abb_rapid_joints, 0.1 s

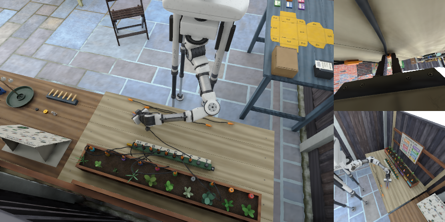R joints -37 68 99 104 -110 -58 -116, 599 -302 17, -37 -67 -64, 87 -49 0, 12. Torso joints 651. Base. Camera 1146 114 1151, -48 -16 -86, -29 96 -2
MoveAbsJ [-37.2,67.8,98.8,104.1,-110.0,-58.3,-116.2], vmax, fine, tool0;
g_MoveTo 12.1;
Set_torso [650.9];
Set_base [0.0,0.0,0.0];

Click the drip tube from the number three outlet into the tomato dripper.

MoveAbsJ [-37.0,68.6,98.4,104.7,-110.0,-58.5,-116.9], vmax, fine, tool0;
g_MoveTo 0.4;
Set_base [-0.2,0.0,0.0];
